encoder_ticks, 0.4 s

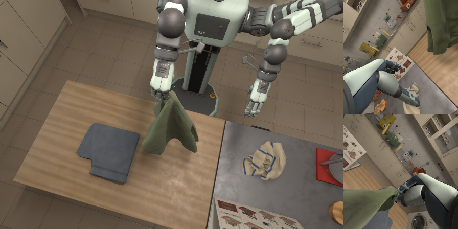R joints 157 -10 7 60 4 -54 9, 613 -94 594, 8 0 -100, 100 -1 8, 0, tips 13 30 105, 18 41 105, 3 38 105, -10 38 102. L joints 162 38 42 119 56 -12 -16, 474 209 424, 0 0 -100, -100 0 0, 81, tips 13 10 103, 18 -89 104, 3 -89 105, -11 -90 102. Torso joints 821. Base. Camera 889 -21 1142, -37 -6 -93, -24 97 3
3829,1934,2122,2734,2089,1435,2151,0,13,30,105,18,41,105,3,38,105,-10,38,102,3887,2477,2531,3407,2687,1913,1865,81,13,10,103,18,-89,104,3,-89,105,-11,-90,102,821,0,0,2048

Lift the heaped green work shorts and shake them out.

3832,1936,2127,2750,2094,1448,2148,0,20,72,76,15,16,89,5,25,96,-10,39,102,3879,2480,2529,3415,2683,1925,1869,81,13,10,103,18,-89,104,3,-89,105,-11,-90,102,834,0,0,2048
